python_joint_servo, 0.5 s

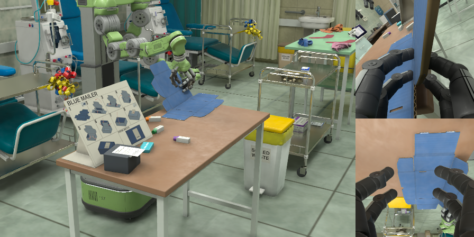R joints 20 35 56 18 86 -154 -126, 612 -306 205, 0 34 -94, -100 1 0, 56, tips 19 -36 146, 18 36 146, -18 35 147, -18 -36 146. L joints 20 -28 67 36 125 -129 -4, 421 67 64, 8 -99 -14, -84 1 -54, 0, tips 18 6 146, 18 -6 145, -18 -7 145, -18 6 145. Torso joints 684. Base. Camera 1568 -2400 794, -41 86 -32, 90 43 0
right.servo_j([0.349, 0.617, 0.984, 0.314, 1.500, -2.689, -2.207])
right.gripper.move(0.056)
right.move_thumb(0.019, -0.036, 0.146)
right.move_index(0.018, 0.036, 0.146)
right.move_middle(-0.018, 0.035, 0.147)
right.move_ring(-0.018, -0.036, 0.146)
left.servo_j([0.354, -0.483, 1.167, 0.625, 2.176, -2.259, -0.072])
left.gripper.move(0.000)
left.move_thumb(0.018, 0.006, 0.146)
left.move_index(0.018, -0.006, 0.145)
left.move_middle(-0.018, -0.007, 0.145)
left.move_ring(-0.018, 0.006, 0.145)
torso.move(0.684)
base.move(0.000, 0.000, 0.000)

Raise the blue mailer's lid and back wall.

right.servo_j([0.349, 0.617, 0.983, 0.316, 1.499, -2.688, -2.207])
right.move_middle(-0.018, 0.036, 0.147)
left.servo_j([0.414, -0.448, 0.876, 0.739, 2.249, -2.265, -0.955])
left.move_thumb(0.018, -0.019, 0.130)
left.move_index(0.018, 0.027, 0.122)
left.move_middle(-0.018, 0.029, 0.120)
left.move_ring(-0.018, -0.028, 0.121)
